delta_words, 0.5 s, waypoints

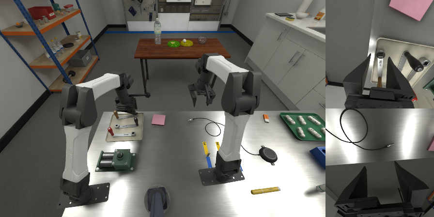R 217 527 513, -2 100 2, -99 -1 -13, 75. L -166 598 527, 2 100 2, 2 2 -100, 46. Camera 645, 0 74 68, 100 0 0

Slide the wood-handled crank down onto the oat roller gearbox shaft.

L left 1 down 15 near 4 tipnear 1
